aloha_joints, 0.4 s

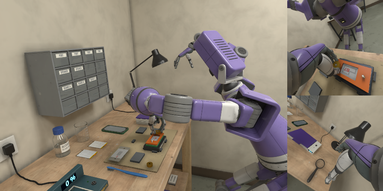R joints 64 126 -1 98 125 -78 6, 377 -423 313, 0 0 -100, 100 0 0, 96, tips 15 -12 123, 21 106 124, 4 106 125, -13 107 122. L joints 144 40 -109 88 142 -87 -95, 466 130 65, 0 0 -100, 73 68 0, 21, tips 16 -30 124, 24 -66 125, 6 -65 124, -10 -40 63. Torso joints 313. Base. Camera 248 986 497, 30 -92 -26, -96 -29 -8
[2.511, 0.703, -1.901, 1.544, 2.484, -1.522, -1.654, 0.21, 0.016, -0.030, 0.124, 0.024, -0.066, 0.125, 0.006, -0.065, 0.124, -0.010, -0.040, 0.063, 1.124, 2.197, -0.017, 1.717, 2.178, -1.360, 0.111, 1.00, 0.015, -0.012, 0.123, 0.021, 0.106, 0.124, 0.004, 0.106, 0.125, -0.013, 0.107, 0.122, 0.313, 0.000, 0.000, 0.000]

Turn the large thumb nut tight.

[2.455, 0.482, -1.836, 1.422, 2.325, -1.931, -2.276, 0.04, 0.017, -0.063, 0.110, 0.021, -0.048, 0.119, 0.005, -0.049, 0.117, -0.010, -0.040, 0.059, 1.126, 2.197, -0.018, 1.722, 2.177, -1.359, 0.114, 1.00, 0.015, -0.012, 0.123, 0.021, 0.106, 0.124, 0.004, 0.106, 0.125, -0.013, 0.107, 0.122, 0.314, 0.000, 0.000, 0.000]
